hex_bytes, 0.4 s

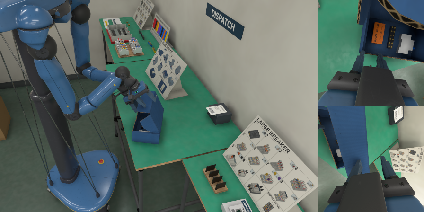R -24 822 1059, 60 80 4, 80 -60 4, 57. L -102 984 1201, 46 89 -5, -12 0 -99, 38. Base. Camera 1076, 2 63 78, 100 -4 0

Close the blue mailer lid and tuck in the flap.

8087328BD8DC7FB802645800800800800800800988800800800
